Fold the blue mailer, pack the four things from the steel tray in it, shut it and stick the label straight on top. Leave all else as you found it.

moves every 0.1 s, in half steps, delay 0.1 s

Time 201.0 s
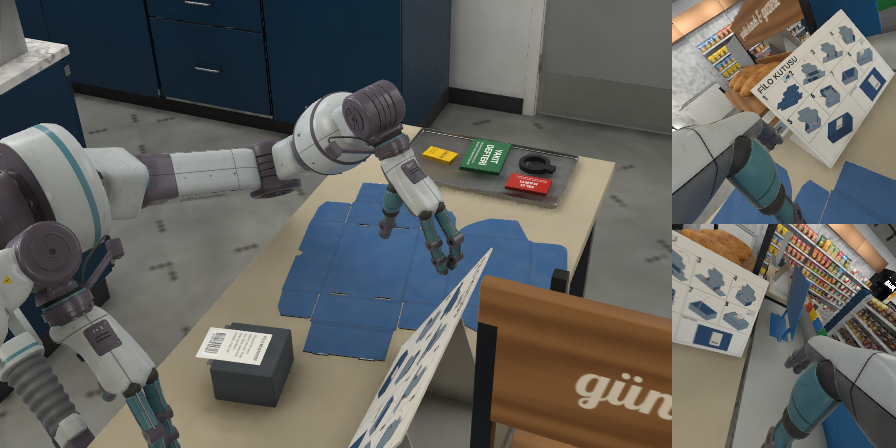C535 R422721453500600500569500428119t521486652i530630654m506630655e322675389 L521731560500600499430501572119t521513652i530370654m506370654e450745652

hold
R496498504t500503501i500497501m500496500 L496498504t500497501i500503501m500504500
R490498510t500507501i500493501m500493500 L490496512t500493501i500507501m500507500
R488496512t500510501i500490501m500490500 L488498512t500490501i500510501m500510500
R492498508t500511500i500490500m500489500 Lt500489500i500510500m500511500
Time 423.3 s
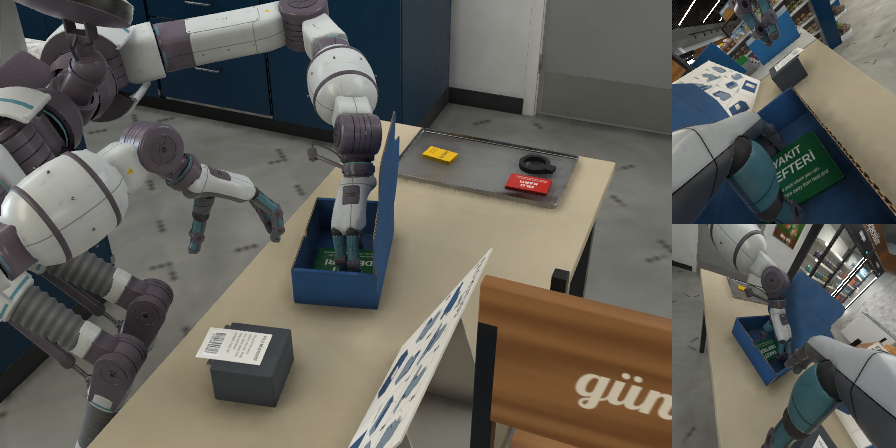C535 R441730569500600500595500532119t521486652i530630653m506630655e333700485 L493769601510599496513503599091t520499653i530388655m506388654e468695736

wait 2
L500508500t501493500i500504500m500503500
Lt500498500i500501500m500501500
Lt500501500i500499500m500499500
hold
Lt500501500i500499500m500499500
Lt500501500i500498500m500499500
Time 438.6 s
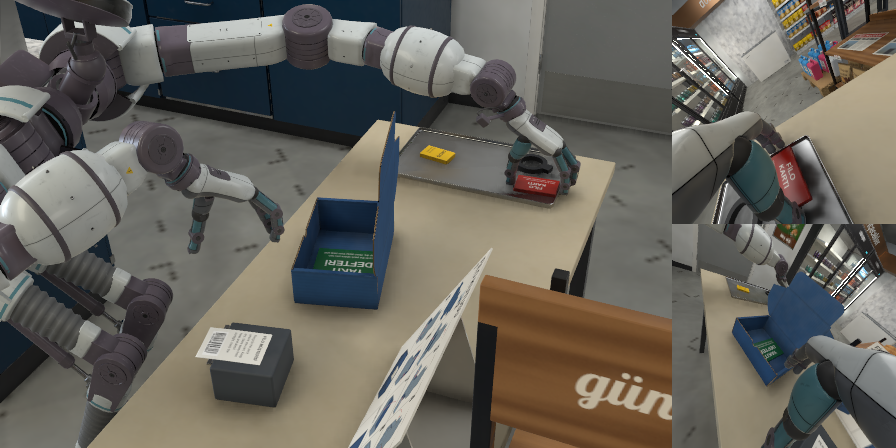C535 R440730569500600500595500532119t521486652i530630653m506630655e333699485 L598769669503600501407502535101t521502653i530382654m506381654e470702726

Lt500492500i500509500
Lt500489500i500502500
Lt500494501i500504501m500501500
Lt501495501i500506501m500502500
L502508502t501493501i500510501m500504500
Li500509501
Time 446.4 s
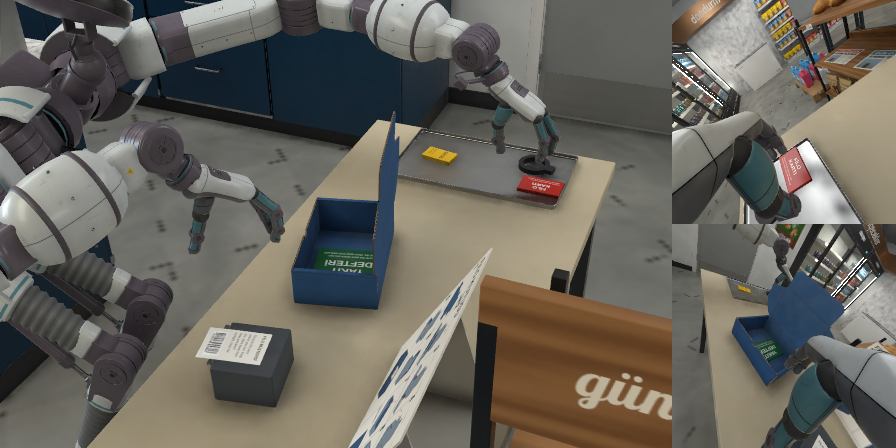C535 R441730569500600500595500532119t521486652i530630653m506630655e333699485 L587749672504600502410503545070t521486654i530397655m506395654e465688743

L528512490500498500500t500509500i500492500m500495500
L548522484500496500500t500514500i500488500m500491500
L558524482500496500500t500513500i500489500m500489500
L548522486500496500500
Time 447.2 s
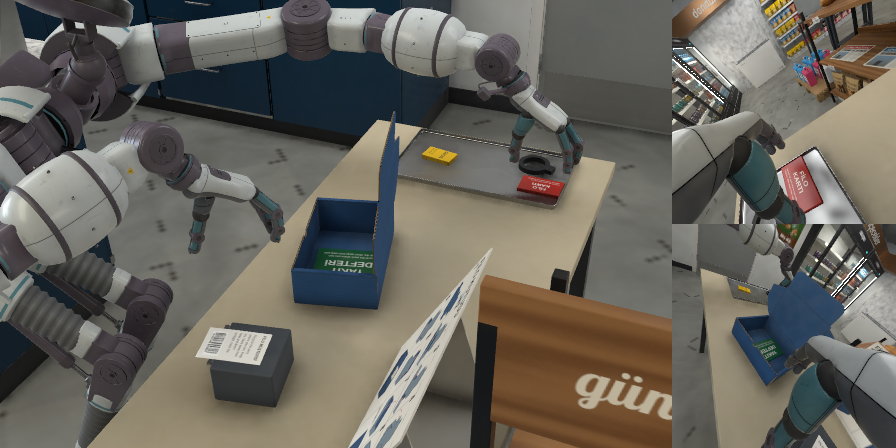C535 R441730569500600500595500532119t521486652i530630653m506630655e333699485 L599754669503600501409502542099t521502654i530383655m506382654e470696726

hold
hold
hold
L502500500
hold
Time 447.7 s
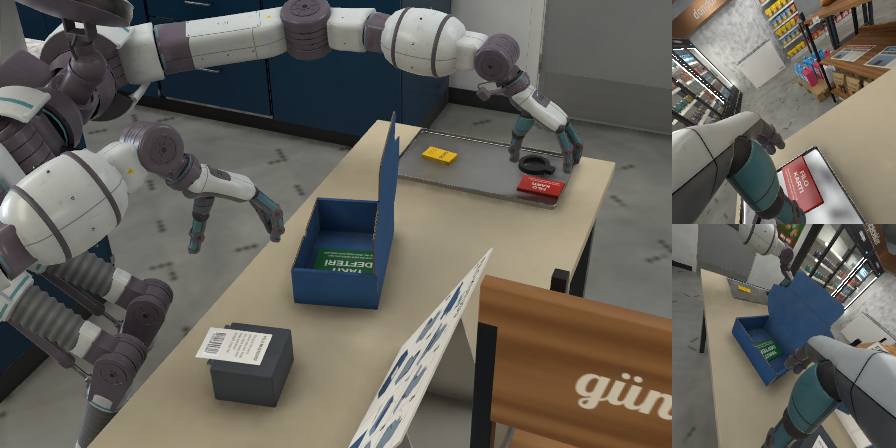C535 R441730569500600500595500532119t521486652i530630653m506630655e333699485 L599754669504600501409503542099t521502654i530383655m506382654e470696726

L500502500
hold
hold
L524516492496500498500
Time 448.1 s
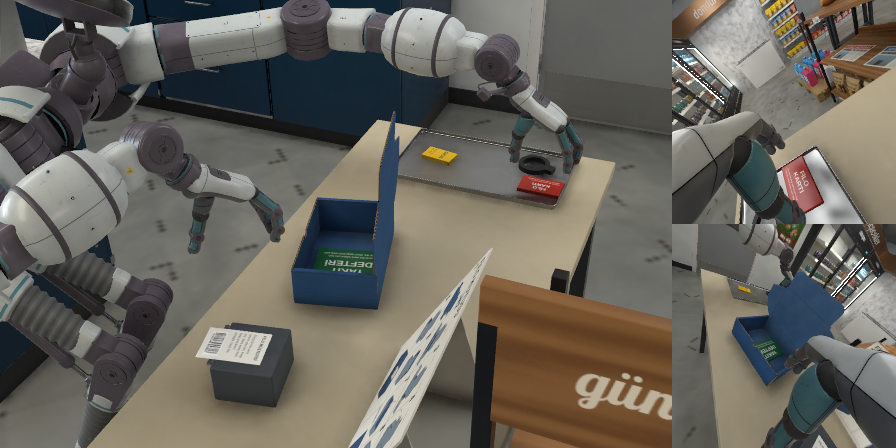C535 R441730569500600500595500532119t521486652i530630653m506630655e333699485 L599754669504600501409503542099t521502654i530383655m506382654e470696726

L550530482494500494500
L554544478494502494500
L540538482496500494500
L524534492496500496500e493536390
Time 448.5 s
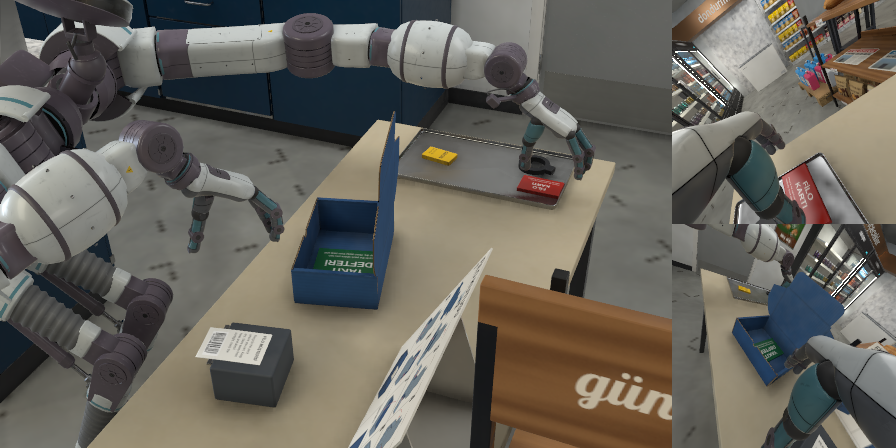C535 R441730569500600500595500532119t521486652i530630653m506630655e333699485 L606759666506600498410506542099t521502654i530383655m506382654e472703712

L510530498e494526418
L502526498e496522458
L500520500
hold
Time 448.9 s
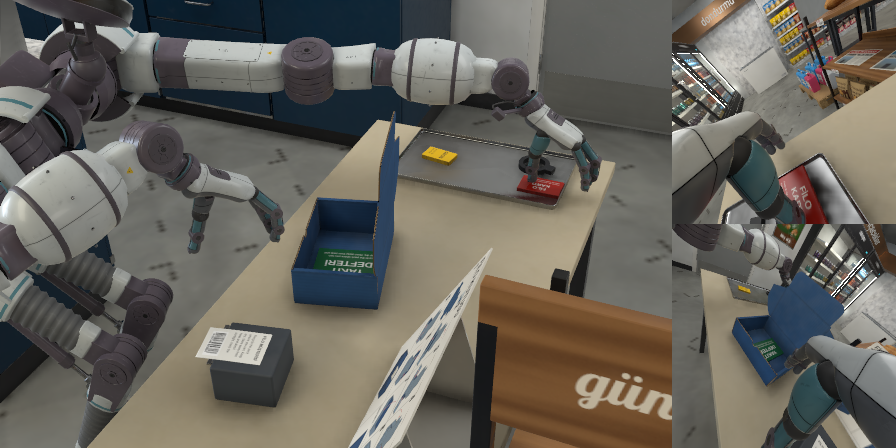C535 R440730569500600500595500532119t521486652i530630653m506630655e333699485 L609765665508600496410509542099t521502654i530383655m506382654e471710696

hold
Lt501501499
hold
L504508500e500502510
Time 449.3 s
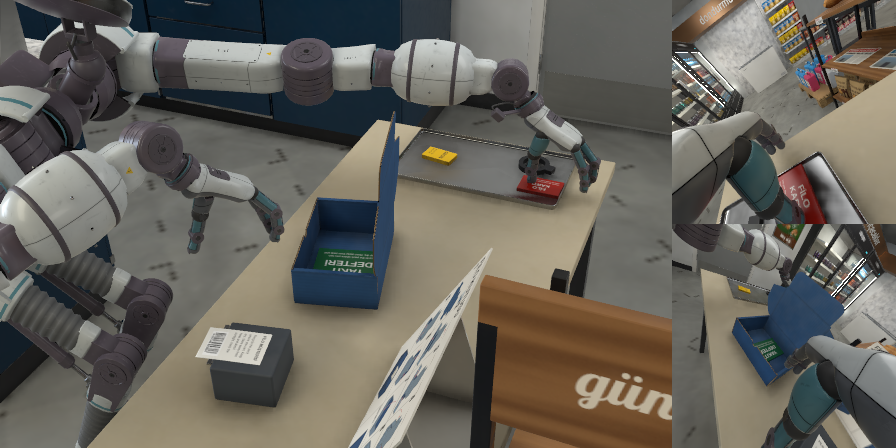C535 R440730569500600500595500532119t521486652i530630653m506630655e333699485 L608765665507600496410508542098t521501653i530383655m506382654e471709696

L504506500t501502500e502496524
L504504502e502490548
L496504504t501502500e504480576
L492506506t501501500
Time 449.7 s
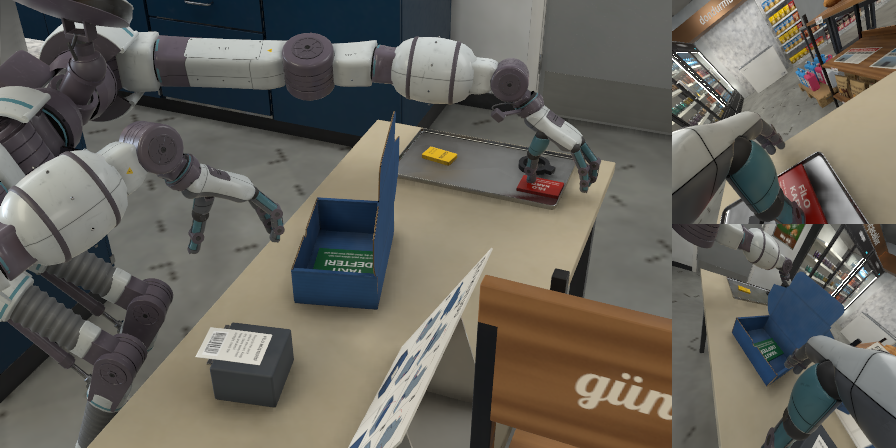C535 R440730569500600500595500532119t521486652i530630653m506630655e333700485 L609765665507600497410508542098t521502653i530383655m506382654e471708700

hold
hold
hold
hold
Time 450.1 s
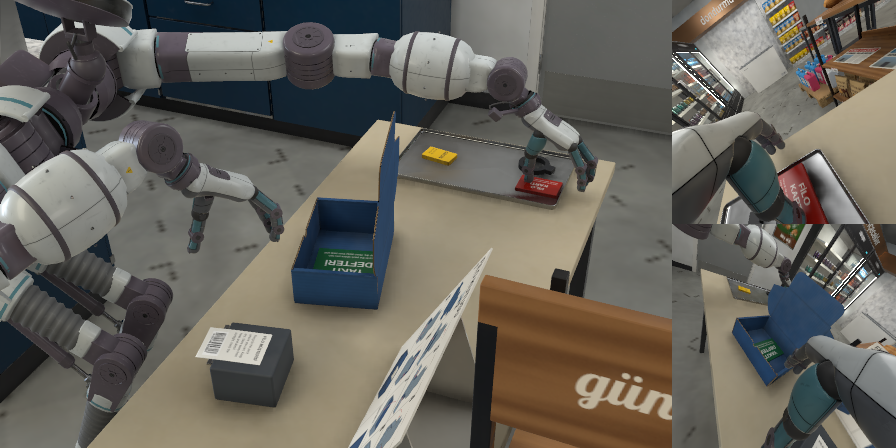C535 R440730569500600500595500532119t521486652i530630653m506630655e333699485 L607765666507600496410508542099t522502653i530383655m506382654e472706709

L490484504502500500500t501502500i500498499m500499500
L476464508504500502500
L458454516506500504500t500501500
L448466518506500506500
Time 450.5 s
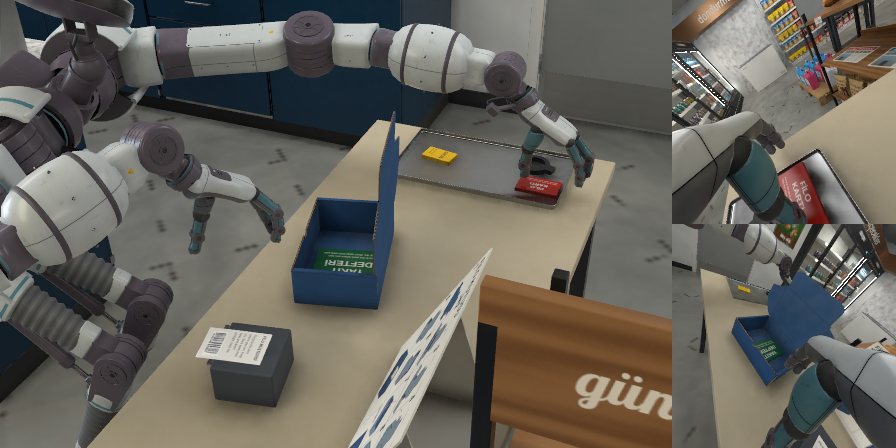C535 R441730569500600500595500532119t521486652i530630653m506630655e333699485 L605761667506600499410506542102t522504653i530381654m506382654e471701715

L462482514t499499500
L484494504
L498502500500500502500
hold
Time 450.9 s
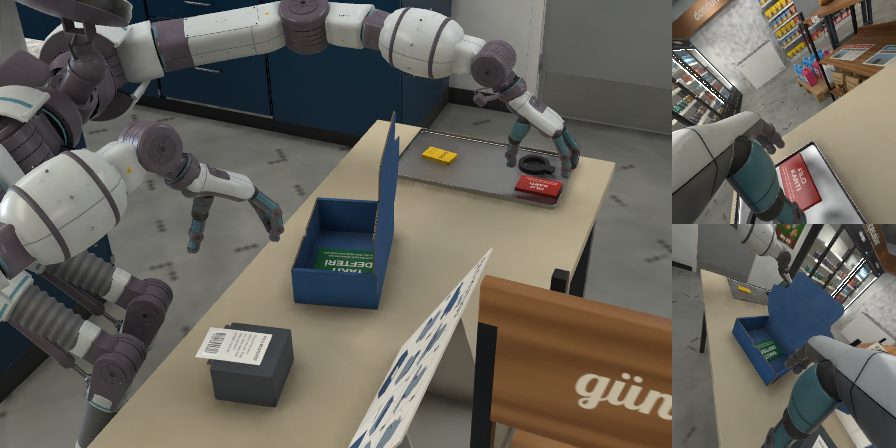C535 R440730569500600500595500532119t521486652i530630653m506630655e333699485 L598758669504600501409503542101t521503653i530381654m506381654e469693727

hold
hold
hold
L498498500
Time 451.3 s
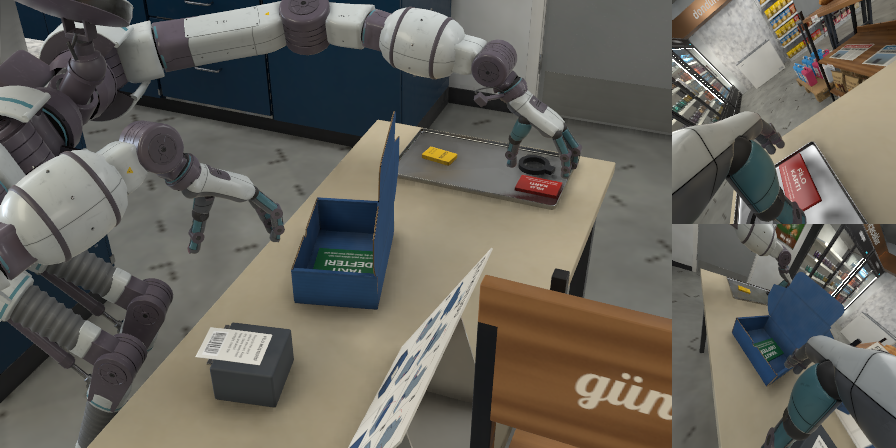C535 R440730569500600500595500532119t521486652i530630653m506630655e333699485 L598758669504600501409503542101t521503653i530381654m506381654e470693727

hold
hold
hold
L526508492498500498500
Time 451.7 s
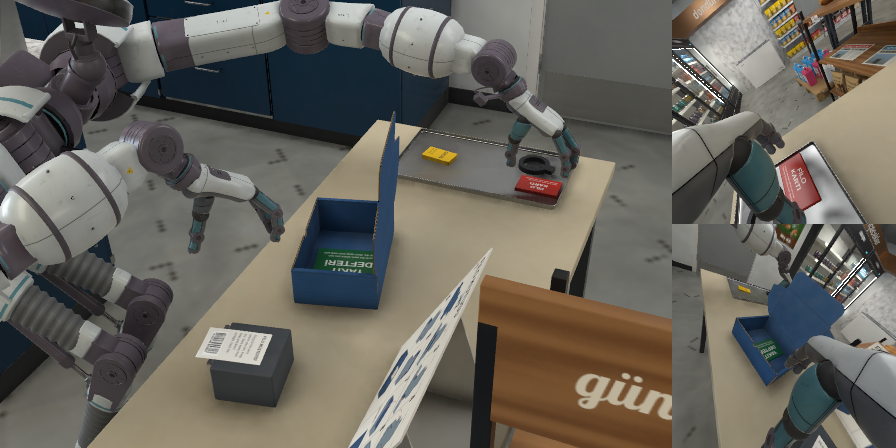C535 R441730569500600500595500532119t521486652i530630653m506630655e333699485 L598757669504600501409503542101t521503653i530381654m506381654e469692728

L550514482494500496500
L560524476494500494500
L550528480496500494500
L528524490498500496500
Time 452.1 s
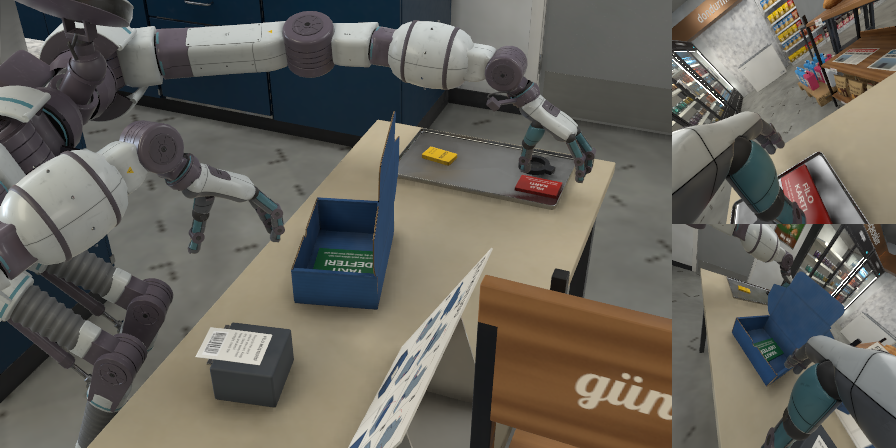C535 R441730569500600500595500532119t521486652i530630653m506630655e333699485 L607760666506600498410507542101t521503653i530381654m506381654e471701714

L510512496
hold
hold
hold
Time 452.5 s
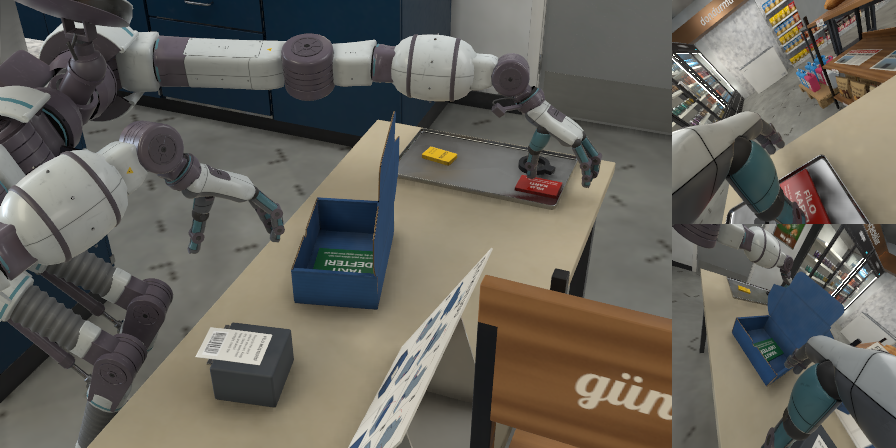C535 R440730569500600500595500532119t521486652i530630653m506630655e333699485 L609762665507600497410508542101t521503653i530381654m506381654e471708698

hold
hold
L500502500
L500502498
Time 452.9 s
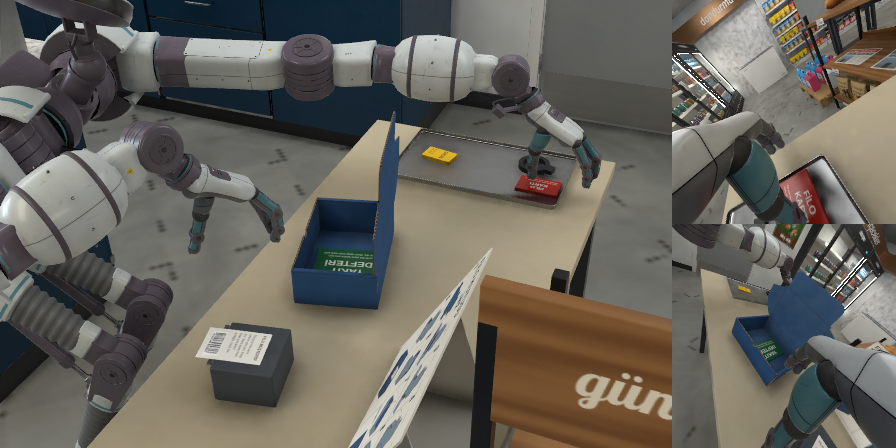C535 R441730569500600500595500532119t521486652i530630653m506630655e333699485 L609763665508600497410508542101t521503653i530381654m506381654e471708698

Le498500504
L500502498
hold
hold
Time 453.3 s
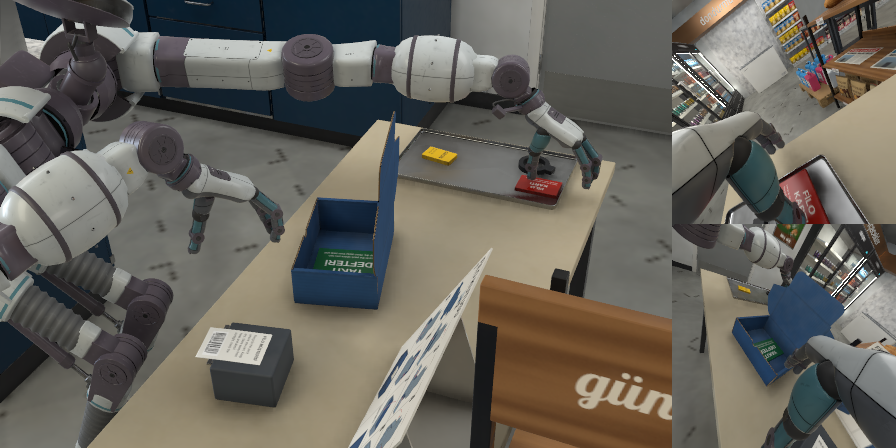C535 R441730569500600500595500532119t521486652i530630653m506630655e333700485 L609763665507600497410508542101t521503653i530381654m506381654e471708698

L494496502
L482496508
L472498516500498500500
L468500516500498500500
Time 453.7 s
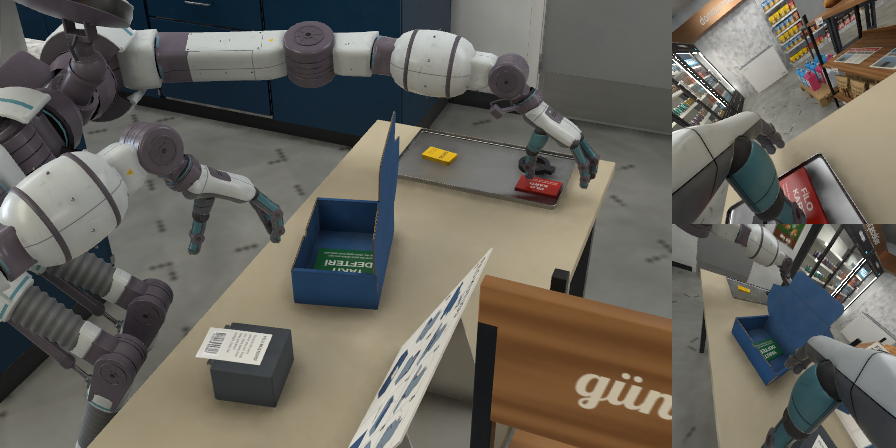C535 R441730569500600500595500532119t521486652i530630653m506630655e333700485 L607763666508600498410508542101t521503653i530381654m506381654e472704708

L470500510
L472498510502500502500
L470500510e492468546
L458504518502500502500
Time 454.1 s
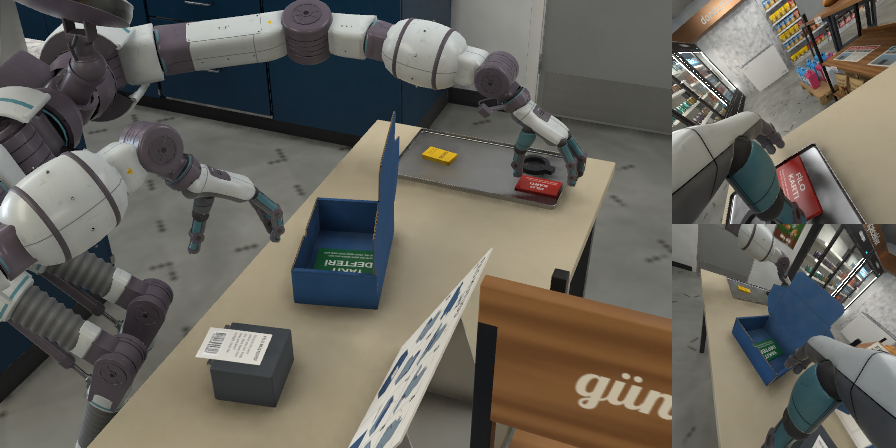C535 R441730569500600500595500532119t521486652i530630653m506630655e333700485 L601763668507600499409507541101t521503653i530381654m506381654e470698725

L444510522502500502500
L454520518
L478526508
L498522500
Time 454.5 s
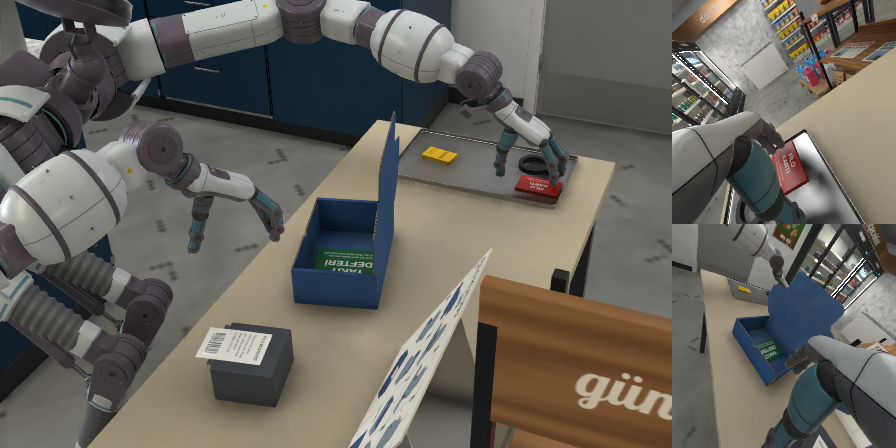C535 R440730570500600500595500532119t521486652i530630653m506630655e333699485 L592765672507600500409507541101t521503653i530381654m506381654e467690737

hold
L500504500
Lm500499500
Lm500499500
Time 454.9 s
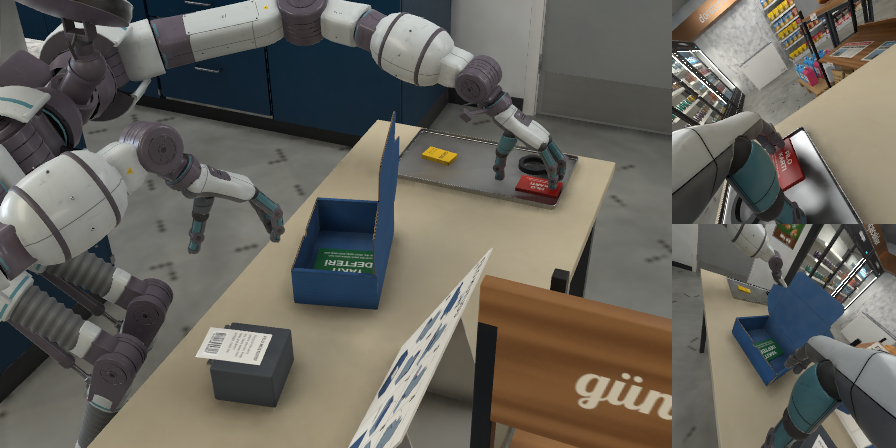C535 R440730569500600500595500532119t521486652i530630653m506630655e333699485 L592767672507600500409506541101t521503653i530381654m506381654e467692738

hold
L500504500
L494504504
L480504510m501499501
L470504514
L464504516m501502501e486476536
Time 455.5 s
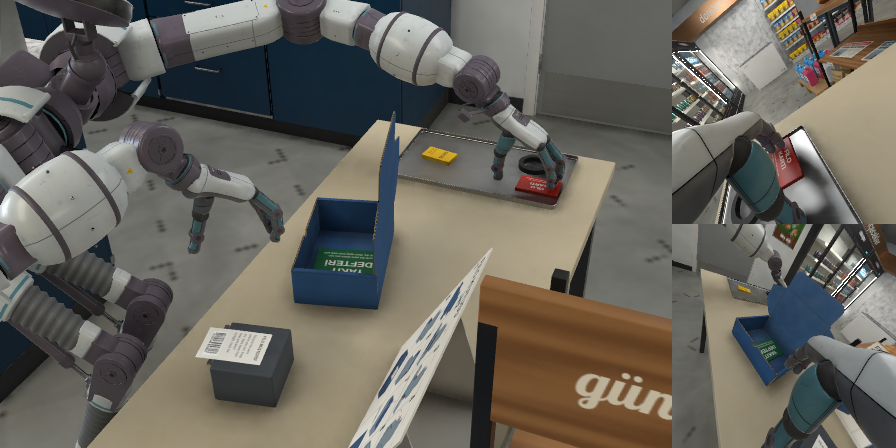C535 R441730569500600500595500532119t521486652i530630653m506630655e333699485 L591767672507600500409507541103t521503653i530381654m506378654e467691740

L466504516m500504500e486476532
L466504516500500504500m500505500e488476528
L472504512e490486524
L484504506m500504500
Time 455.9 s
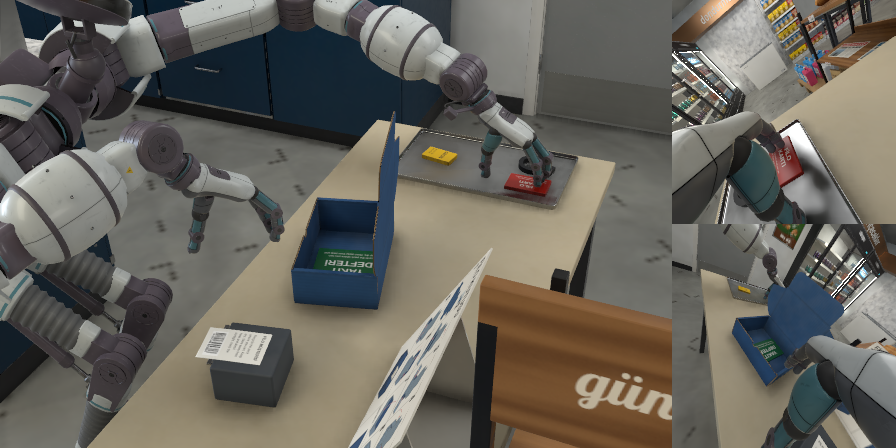C535 R440730569500600500595500532119t521486652i530630653m506630655e333699485 L584767675507600500409507541102t521503653i530381654m506379654e464685747

L494504502m500505501
hold
Lm499504501
L500504500m499503500
L504494500t500504500i500496500m499499500
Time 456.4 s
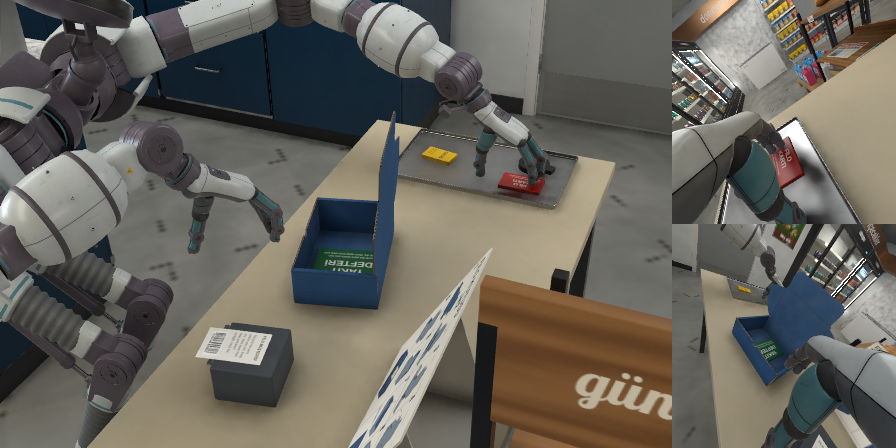C535 R440730569500600500595500532119t521486652i530630653m506630655e333700485 L582767676507600499409507541101t521503653i530381654m506381655e463684749

L512484496500498504500t500505500i500495500m500496500
L530480486498498506500m500495500
L544486478498496508500m501496500
L542502478498496508500
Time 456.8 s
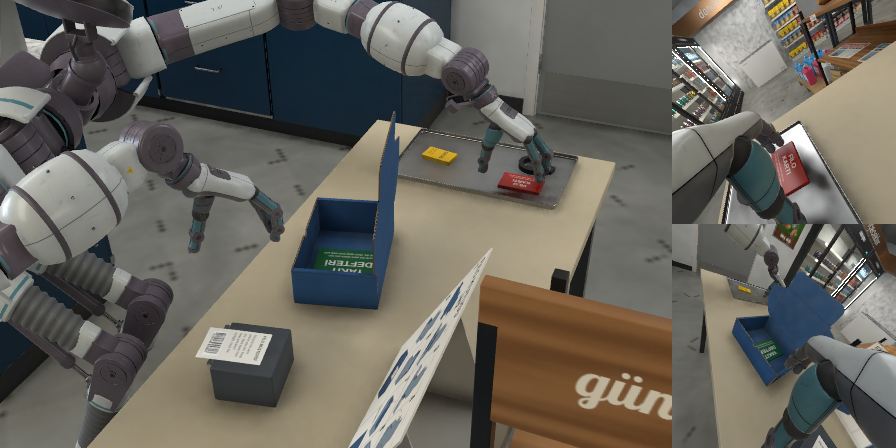C535 R440730570500600500595500532119t521486652i530630653m506630655e333700485 L585764675504600499409504540110t521508653i530376654m505378655e464686747

L530514484498498504500
L516524494m500499500
L506524500e504512490
L500518500
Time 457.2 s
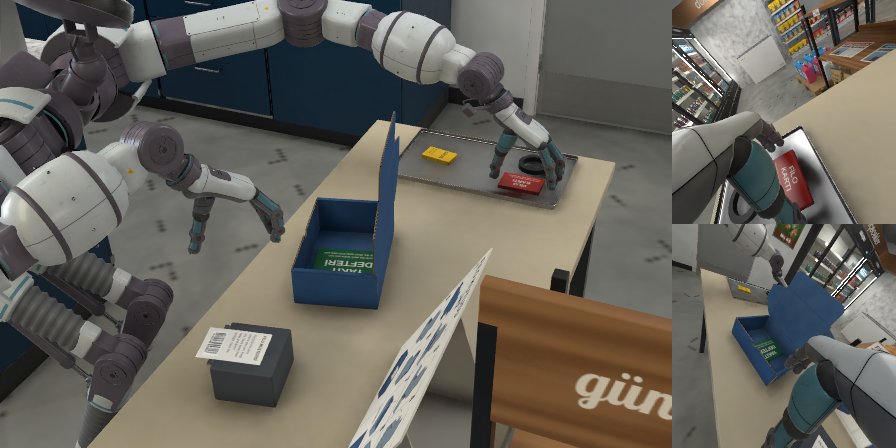C535 R441730569500600500595500532119t521486652i530630653m506630655e333700485 L591767672501600498408502539111t521508653i530376654m506376655e467692738

L500506500500500500500
hold
L500502500
hold
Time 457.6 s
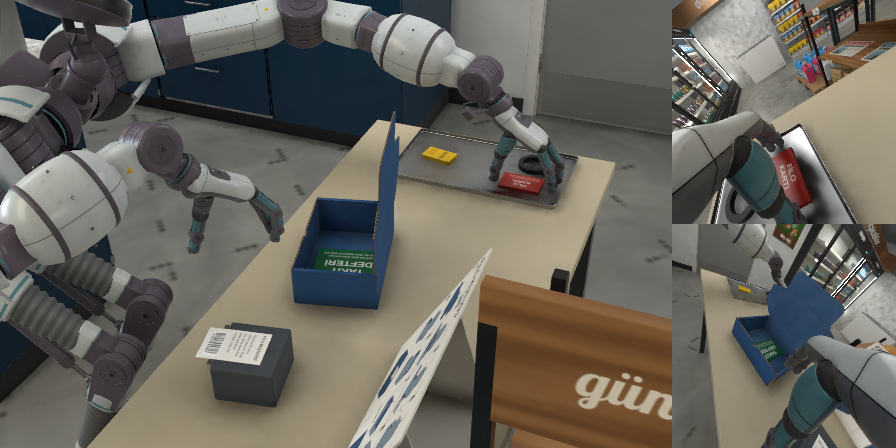C535 R440730569500600500595500532119t521486652i530630653m506630655e333699485 L590769672501600497408502539112t521508653i530376654m506376654e468693737

Lt500496500i500505500m500503500
Lt500492500i500508500m500507500
Lt500490500i500510500m500510500
Lt500489500i500510500m500512500
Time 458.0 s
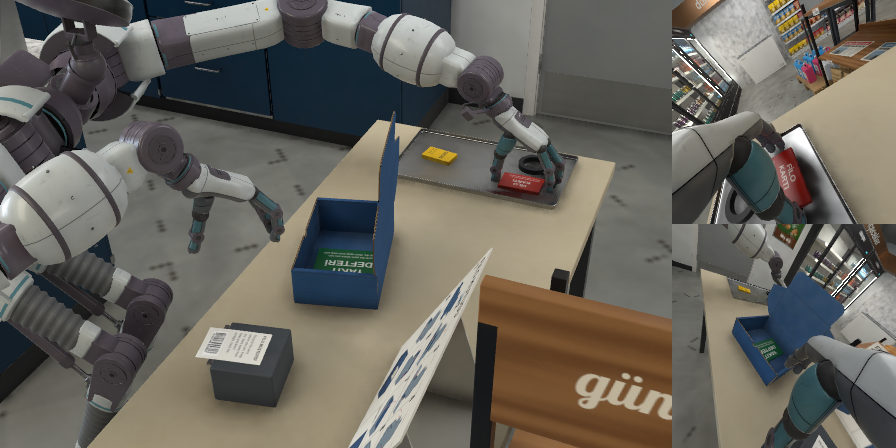C535 R441730569500600500595500532119t521486652i530630653m506630655e333699485 L590769672501600497408502539101t521502653i530383654m506379654e468693737

Lt500494500m500512500
Lt500498500i500503500m500499500
Lt500493501i500504501m500498500
Lt500488501i500506501m500498500
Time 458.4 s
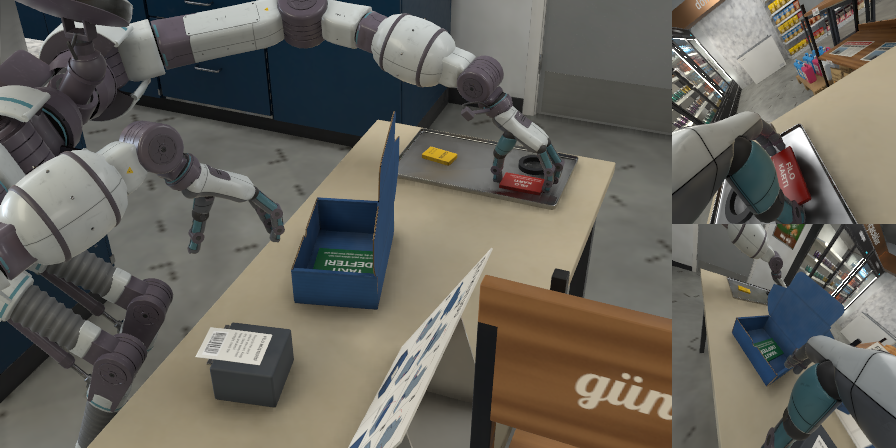C535 R440730569500600500595500532119t521486652i530630653m506630655e333699485 L590769672501600497408502539092t522499653i530387654m506386654e468693737

Li500507501m500500501
Lt500489501i500508501m500503501
Lm500503500
hold
Lt501489500i500509500
Lt501488500
Lt501486500i500511500m500503500
L500500500
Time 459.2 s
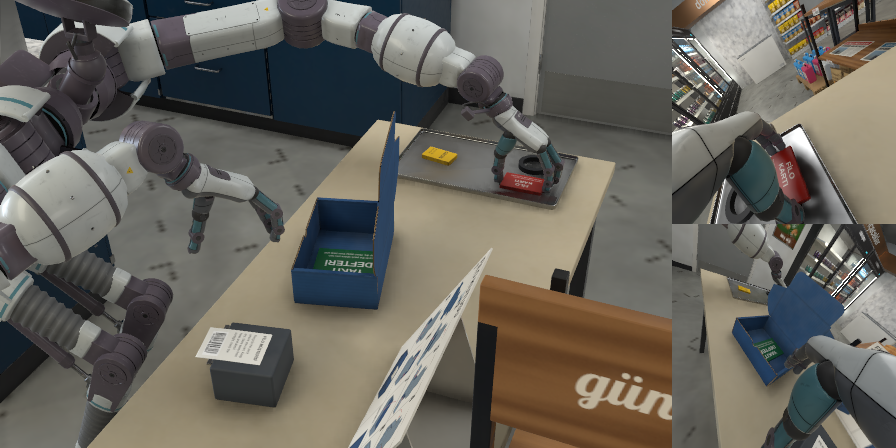C535 R441730569500600500595500532119t521486652i530630653m506630655e333699485 L590769672501600497408502539090t521497653i530387654m506385654e468693737

hold
L500498500
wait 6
L500500502t502486501i499511501
hold
hold
hold
